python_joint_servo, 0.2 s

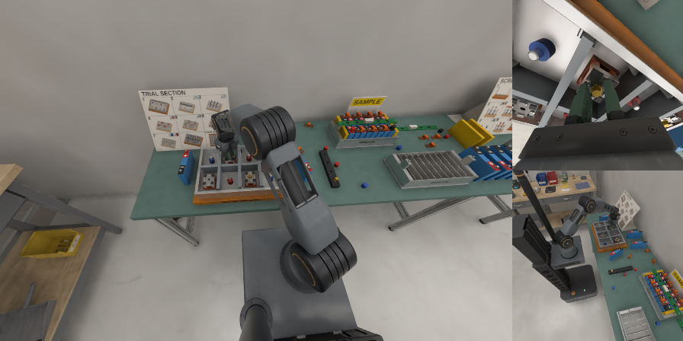R joints -26 47 80 0 54 -17, 547 240 94, -1 -1 -100, 69 -73 0, 22. Torso joints 522. Base. Head -5 56. Camera 11 160 718, 56 -5 -83, -9 -100 0
arm.servo_j([-0.459, 0.820, 1.389, -0.002, 0.946, -0.296])
arm.gripper.move(0.022)
torso.move(0.522)
base.move(0.000, 0.000, 0.000)
head.move(-0.088, 0.972)

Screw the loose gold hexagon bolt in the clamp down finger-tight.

arm.servo_j([-0.459, 0.824, 1.383, -0.002, 0.954, -0.800])
head.move(-0.089, 0.970)
